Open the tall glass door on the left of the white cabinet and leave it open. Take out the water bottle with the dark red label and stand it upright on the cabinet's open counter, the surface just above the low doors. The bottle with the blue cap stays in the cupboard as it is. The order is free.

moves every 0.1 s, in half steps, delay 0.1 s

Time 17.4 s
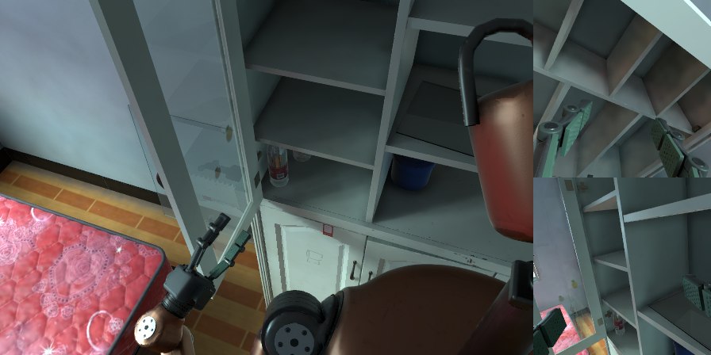C551 R607661376441507581580489559138e696727313 L465724396551470581459409492079e465753263

L538594613461420508500
L536592613465430521500
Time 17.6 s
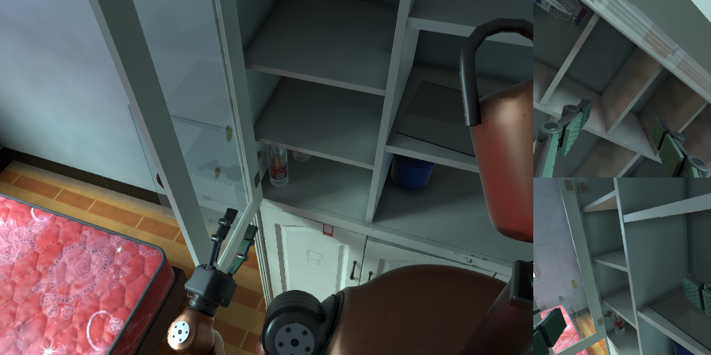C551 R607661376441507581580489559138e696727313 L468732405531479593460409493079e474756262

L538592613468440532500
L538590611471450545500
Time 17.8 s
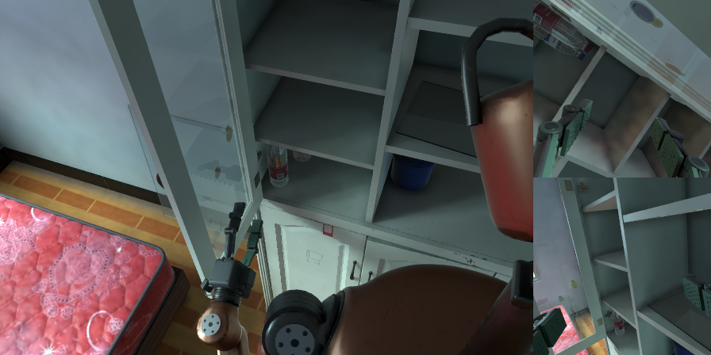C551 R607661376441507581580489559138e696727313 L471739414515489598467406495079e475759264

L543590610475460556500e315502622
L543588608476466568500e311508664
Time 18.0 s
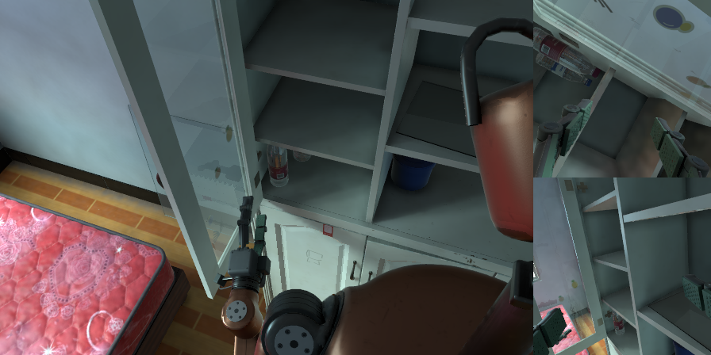C551 R607661376441507581580489559138e696727313 L475746423504498600479402498079e463760272

L546592607474470578500
L551588608470472588500
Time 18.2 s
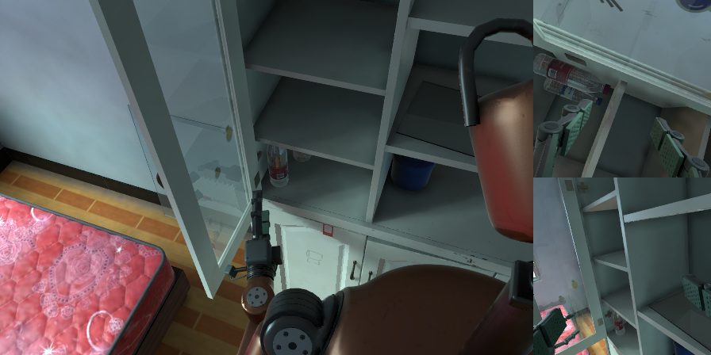C551 R607661376441507581580489559138e696727313 L478753432495503600499400503079e450762286

L556586607465472593500
L558576607462474596500
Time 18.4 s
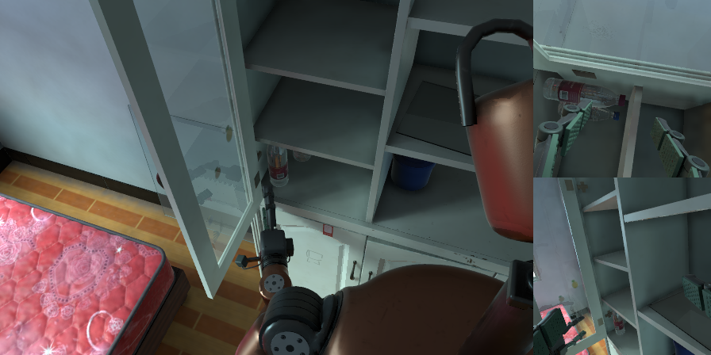C551 R607661376441507581580489559138e696727313 L482760441486509599522403512079e446766302

L557570603460474596500
L557560603458476595500
